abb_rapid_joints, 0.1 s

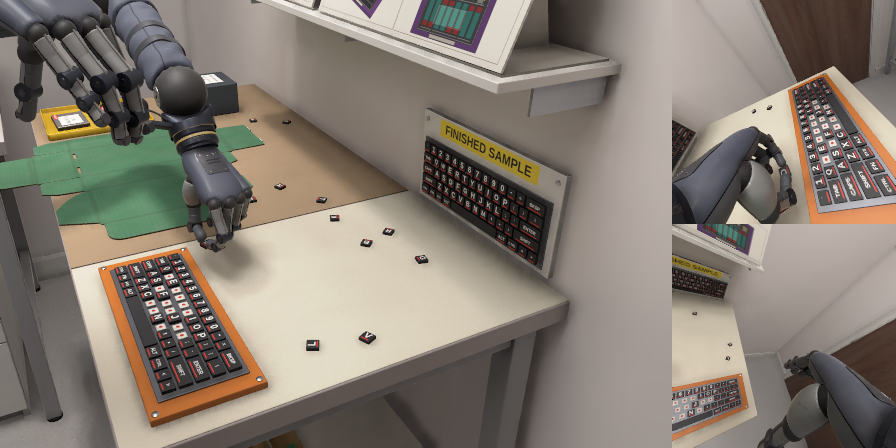R joints 110 13 -81 97 -106 96 -99, 516 35 313, 0 0 -100, 100 0 0, 96, tips 15 -12 123, 21 106 124, 4 106 125, -13 107 122, -28 104 102. L joints 92 76 -112 116 80 -35 16, 475 276 40, -7 -12 -99, -88 48 0, 4, tips 18 -32 107, 18 -59 108, 6 -44 64, -10 -42 58, -21 -41 52. Torso joints 682. Base. Camera 891 -382 485, -29 83 -47, 95 32 0
T_ROB_R: MoveAbsJ [109.8,13.5,-81.3,96.6,-106.2,96.3,-99.0], vmax, fine, tool0;
T_ROB_R: g_MoveTo 96.0;
T_ROB_R: Set_thumb [14.9,-12.0,123.1];
T_ROB_R: Set_index [21.1,105.6,124.2];
T_ROB_R: Set_middle [4.0,106.3,125.3];
T_ROB_R: Set_ring [-12.5,106.7,121.6];
T_ROB_R: Set_little [-28.1,104.4,102.2];
T_ROB_L: MoveAbsJ [92.2,75.9,-111.6,115.8,79.7,-34.8,16.2], vmax, fine, tool0;
T_ROB_L: g_MoveTo 3.9;
T_ROB_L: Set_thumb [17.8,-32.5,106.8];
T_ROB_L: Set_index [18.4,-58.7,108.3];
T_ROB_L: Set_middle [6.0,-44.1,64.4];
T_ROB_L: Set_ring [-10.2,-41.5,57.5];
T_ROB_L: Set_little [-21.4,-41.0,52.2];
Set_torso [681.8];
Set_base [0.0,0.0,0.0];

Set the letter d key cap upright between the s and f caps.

T_ROB_R: MoveAbsJ [110.0,13.4,-81.2,96.4,-106.0,96.4,-99.2], vmax, fine, tool0;
T_ROB_L: MoveAbsJ [91.8,70.1,-113.4,118.7,79.4,-32.7,13.8], vmax, fine, tool0;
T_ROB_L: g_MoveTo 0.0;
T_ROB_L: Set_thumb [17.7,-34.6,104.8];
T_ROB_L: Set_index [19.2,-53.8,106.0];
T_ROB_L: Set_middle [6.0,-44.4,65.1];
T_ROB_L: Set_ring [-10.5,-41.9,57.2];
T_ROB_L: Set_little [-20.8,-41.0,52.1];
Set_torso [679.7];
Set_base [0.1,0.0,0.0];
